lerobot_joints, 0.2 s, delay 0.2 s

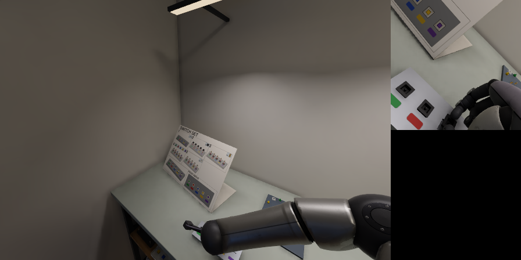R joints 125 23 47 120 -111 -67 135, 477 -47 20, 7 12 -99, 83 -55 0, 4, tips 15 25 91, 16 48 92, 5 37 58, -8 34 52. Torso joints 711. Base. Camera 144 6 563, 93 7 -36, 7 -100 0
{"j1.pos": 125.4, "j2.pos": 23.4, "j3.pos": 47.0, "j4.pos": 120.0, "j5.pos": -111.0, "j6.pos": -67.3, "j7.pos": 134.7, "grip.pos": 5, "thumb_x.pos": 14.7, "thumb_y.pos": 25.5, "thumb_z.pos": 90.6, "index_x.pos": 15.8, "index_y.pos": 48.2, "index_z.pos": 91.8, "middle_x.pos": 5.5, "middle_y.pos": 36.6, "middle_z.pos": 58.3, "ring_x.pos": -8.5, "ring_y.pos": 34.0, "ring_z.pos": 52.2, "t1.pos": 710.5, "forward.pos": 0.0, "left.pos": 0.0, "turn_left.pos": 0.0}

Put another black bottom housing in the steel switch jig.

{"j1.pos": 125.1, "j2.pos": 23.1, "j3.pos": 46.9, "j4.pos": 120.0, "j5.pos": -111.2, "j6.pos": -67.5, "j7.pos": 135.6, "grip.pos": 1, "thumb_x.pos": 14.6, "thumb_y.pos": 27.6, "thumb_z.pos": 89.5, "index_x.pos": 15.4, "index_y.pos": 45.8, "index_z.pos": 90.5, "middle_x.pos": 5.4, "middle_y.pos": 36.5, "middle_z.pos": 58.8, "ring_x.pos": -8.5, "ring_y.pos": 34.0, "ring_z.pos": 53.0, "t1.pos": 710.5, "forward.pos": 0.0, "left.pos": 0.2, "turn_left.pos": 0.0}
